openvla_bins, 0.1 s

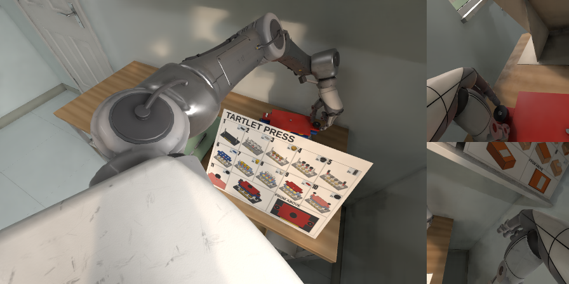R 459 -68 186, 0 60 80, 84 -43 32, 104, tips 9 -10 133, 25 112 135, 7 113 135, -11 113 131. L 428 -77 724, 0 61 79, -40 -73 56, 22, tips 14 -24 134, 16 -77 135, 7 -47 80, -11 -43 71. Base. Head 58 53. Camera 651, 0 -60 -80

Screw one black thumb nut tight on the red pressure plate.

128 128 128 128 128 128 255 128 128 128 128 128 128 128 128 128 128 128 128 128 128 128 129 116 112 53 128 128 128 128 128 128 128 128 128 128 128 128 128 128 128 128 128
